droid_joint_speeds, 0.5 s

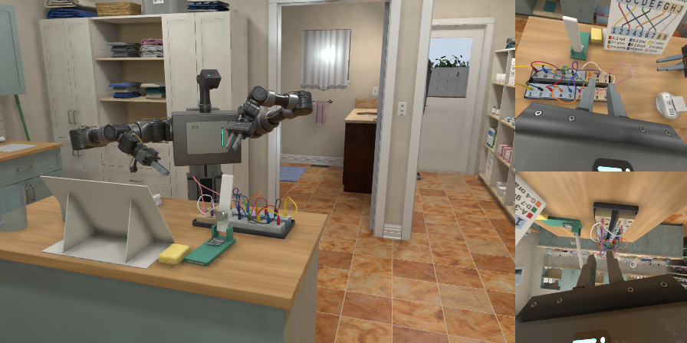R joints 89 63 -76 118 -44 3 -105, 566 -220 202, 49 69 -53, -87 40 -28, 20. L joints 116 31 -87 114 -62 -9 138, 576 58 301, 58 -49 -65, -65 -76 -1, 22. Torso joints 717. Base. Camera 2258 -195 631, -95 20 -25, 21 98 0

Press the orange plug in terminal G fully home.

[0.00, 0.00, 0.00, -0.01, 0.00, 0.00, -0.01, 0.82, -0.08, -0.08, -0.05, -0.18, 0.00, 0.06, -0.14, 0.77, 0.000, 0.000, 0.000, 0.000]
